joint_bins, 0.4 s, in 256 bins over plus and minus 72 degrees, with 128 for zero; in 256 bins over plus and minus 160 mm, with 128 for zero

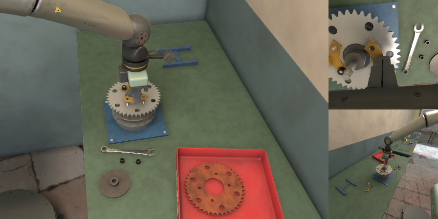R joints 31 37 39 96 -27 57 18, 578 -30 142, 0 0 -100, 0 -100 0, 0. Torso joints 537. Camera 487 -669 777, 18 66 -73, 97 -22 4

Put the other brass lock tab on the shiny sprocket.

126 131 126 130 126 123 130 0 128
